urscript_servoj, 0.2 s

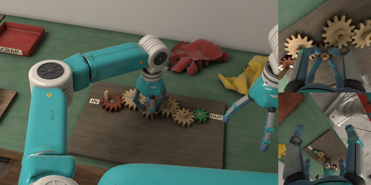R joints 100 51 -60 118 114 -99 3, 331 -120 244, 0 0 -100, 0 100 0, 126, tips 0 -73 123, 72 0 123, 0 72 123, -72 0 123. L joints 83 35 -75 76 -91 85 -24, 534 126 47, 0 -1 -100, 17 -99 1, 25, tips 0 20 121, 19 0 122, 0 -19 121, -19 0 122. Torso joints 425. Camera -208 138 843, 71 2 -71, 7 -100 4
servoj([1.7447, 0.8898, -1.0422, 2.0670, 1.9899, -1.7293, 0.0459]) # right
rq_move(0) # right
set_thumb([0.000, -0.073, 0.123]) # right
set_index([0.072, 0.000, 0.123]) # right
set_middle([0.000, 0.072, 0.123]) # right
set_ring([-0.072, 0.000, 0.123]) # right
servoj([1.4541, 0.6133, -1.3070, 1.3188, -1.5898, 1.4862, -0.4154]) # left
rq_move(204) # left
set_thumb([0.000, 0.020, 0.121]) # left
set_index([0.019, 0.000, 0.122]) # left
set_middle([0.000, -0.019, 0.121]) # left
set_ring([-0.019, 0.000, 0.122]) # left
set_torso([0.425])

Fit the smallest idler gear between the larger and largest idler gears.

servoj([1.4616, 0.6186, -1.3029, 1.3249, -1.5838, 1.4945, -0.4123]) # left
rq_move(191) # left
set_thumb([0.000, 0.023, 0.122]) # left
set_index([0.023, 0.000, 0.122]) # left
set_middle([0.000, -0.022, 0.122]) # left
set_ring([-0.023, 0.000, 0.123]) # left
